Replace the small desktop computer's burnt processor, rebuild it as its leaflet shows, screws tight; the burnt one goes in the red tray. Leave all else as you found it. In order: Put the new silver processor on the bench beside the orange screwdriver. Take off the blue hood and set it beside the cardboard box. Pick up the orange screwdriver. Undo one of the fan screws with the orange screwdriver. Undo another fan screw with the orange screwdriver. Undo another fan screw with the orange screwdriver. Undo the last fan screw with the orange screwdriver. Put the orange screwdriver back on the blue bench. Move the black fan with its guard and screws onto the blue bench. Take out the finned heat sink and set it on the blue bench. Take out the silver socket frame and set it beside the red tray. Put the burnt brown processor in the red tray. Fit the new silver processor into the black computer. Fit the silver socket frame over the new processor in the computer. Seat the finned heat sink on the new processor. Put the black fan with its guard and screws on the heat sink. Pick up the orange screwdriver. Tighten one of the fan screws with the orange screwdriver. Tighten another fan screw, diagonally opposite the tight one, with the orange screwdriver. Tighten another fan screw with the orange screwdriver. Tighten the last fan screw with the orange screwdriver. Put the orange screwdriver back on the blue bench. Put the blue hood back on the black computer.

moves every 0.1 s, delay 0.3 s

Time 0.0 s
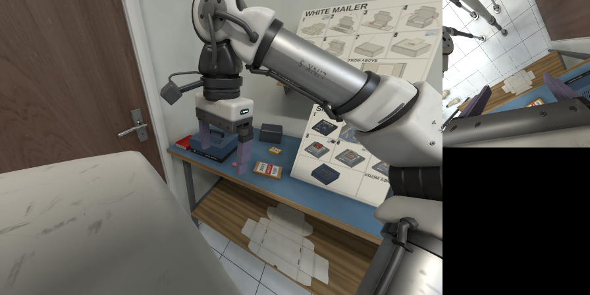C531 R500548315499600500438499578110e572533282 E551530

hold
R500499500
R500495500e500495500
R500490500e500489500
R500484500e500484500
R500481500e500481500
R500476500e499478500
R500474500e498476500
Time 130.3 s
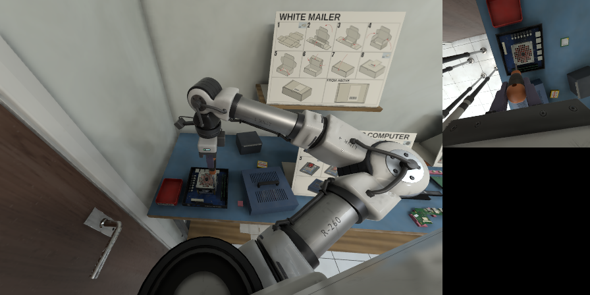C545 R492599328500600500493500600031e571556288 E484545

R501502499499439500500e501496496
R501502499499440499500e501500499
R501502499499440499500e500500500
R501502500499439499500e501501500
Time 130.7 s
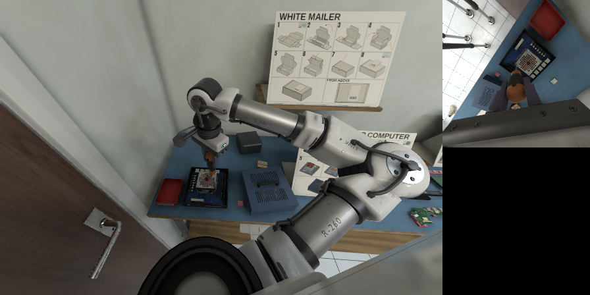C545 R492599327500600500419500559031e571556287 E484545

R502502500499439500500e501501499
R502502500499443500500
R501502500499463500500
R500502500500485499500
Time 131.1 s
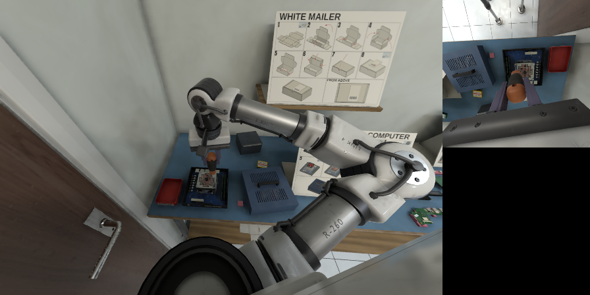C545 R492599327500600500403500477031e571556287 E484545

hold
R500502500500499500500
hold
hold
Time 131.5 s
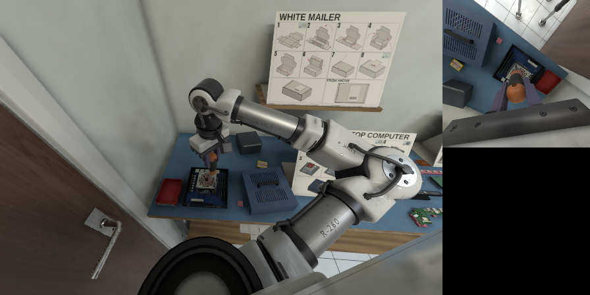C545 R492599327500600500428500430031e571560288 E484545

R500498500
R500495500500504500500e499492497
R500495500500524500500e499482492
R499497499500546500500e498474488
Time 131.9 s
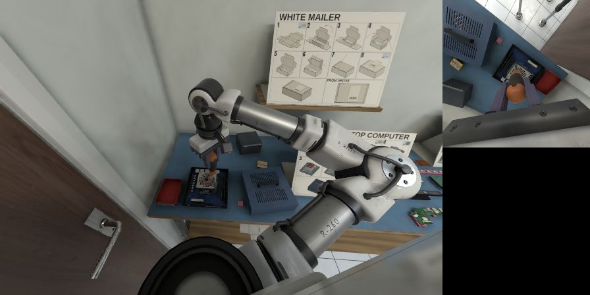C545 R493599327500600500429500430031e571560288 E484545

R498499499500557500500
R498500500501559500500
R499500501501560500500e498485493
R500499501501560500500e500497499
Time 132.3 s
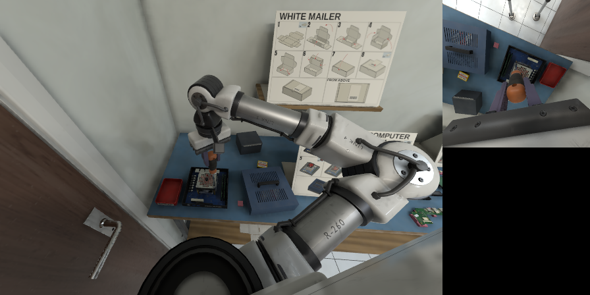C545 R492597327500600500410500457031e571553285 E484545

R499500501501560501500e500499500
R499500501501560501500e500500500
R500500501500560500500e500504503
R500499502500560500500e500503503
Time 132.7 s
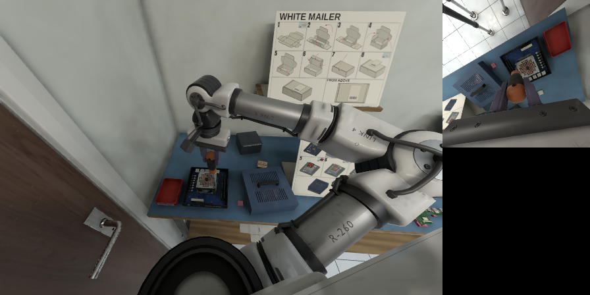C545 R492597327500600500409500541031e570546283 E484545

R500500502501560500500e500501501
R501500501501560500500e500499499
R501500500501560500500e500498498
R501499501501560500500e500500500
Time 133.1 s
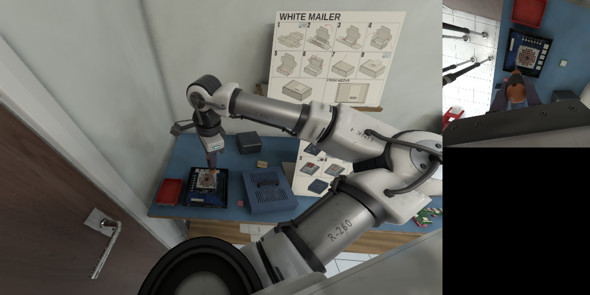C545 R492597327500600500472500596031e569547283 E484545

R501500501501560500500e500499499
R501500501500560500500e500497498
R501500500500560500500e501500499
R501499500501560500500e502505501
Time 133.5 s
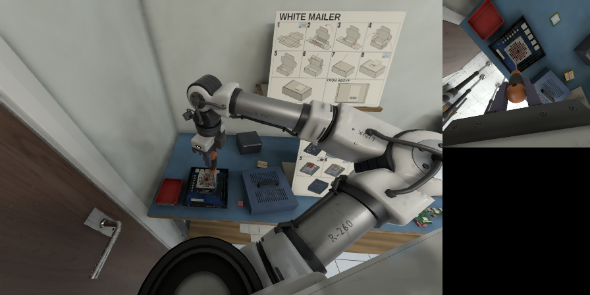C545 R492597328500600500555500584031e569546283 E484545

R501499499501560500500e501499498
R501500499500560500500e501499498
R501500499500560500500e501500499
R501501499501556500500e501502499
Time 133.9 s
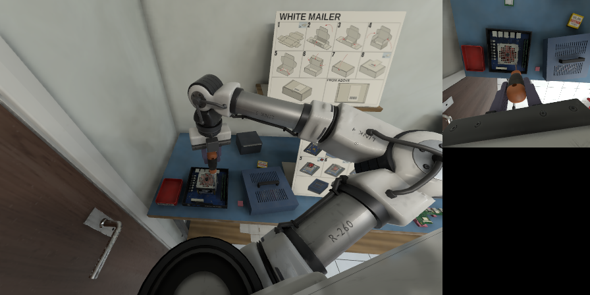C545 R493597328500600500599500512031e570546283 E484545

R501504499501536500500
R500506499500510500500
R499505501499478500500
R499502501499454500500e502519511
